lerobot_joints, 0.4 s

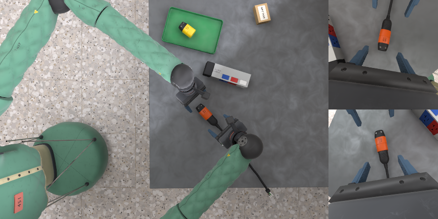R joints 77 8 -61 54 -89 98 -78, 956 91 942, -26 40 -88, 84 55 0, 79. L joints 97 49 -102 97 -80 50 -13, 887 198 938, 30 -46 -84, -84 -54 0, 80. Torso joints 591. Camera 736 161 2030, 1 3 -100, 98 -19 0
{"right_j1.pos": 76.9, "right_j2.pos": 7.6, "right_j3.pos": -60.6, "right_j4.pos": 54.1, "right_j5.pos": -89.0, "right_j6.pos": 98.4, "right_j7.pos": -77.9, "right_grip.pos": 72, "left_j1.pos": 97.1, "left_j2.pos": 49.4, "left_j3.pos": -101.7, "left_j4.pos": 97.2, "left_j5.pos": -79.7, "left_j6.pos": 50.4, "left_j7.pos": -13.2, "left_grip.pos": 72, "t1.pos": 590.5}

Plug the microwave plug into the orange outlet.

{"right_j1.pos": 79.7, "right_j2.pos": 7.6, "right_j3.pos": -59.9, "right_j4.pos": 52.5, "right_j5.pos": -87.8, "right_j6.pos": 100.7, "right_j7.pos": -78.1, "right_grip.pos": 72, "left_j1.pos": 99.4, "left_j2.pos": 50.9, "left_j3.pos": -100.3, "left_j4.pos": 98.2, "left_j5.pos": -77.9, "left_j6.pos": 53.6, "left_j7.pos": -13.6, "left_grip.pos": 72, "t1.pos": 589.8}
